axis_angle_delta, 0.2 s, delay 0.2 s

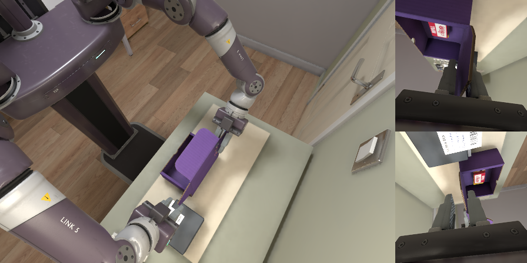R 583 -160 217, 0 55 -83, -100 1 0, 26. L 582 74 159, -1 -71 -71, 100 -1 0, 21. Base. Camera 681 -163 777, -27 36 -89, 83 55 -3

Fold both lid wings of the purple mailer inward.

right position: 0.0 0.2 -0.4
left position: 0.0 0.4 0.1; rotation: 1.00 0.06 -0.02 0.8; gripper: 2.6
base: 0.0 0.0 0.0
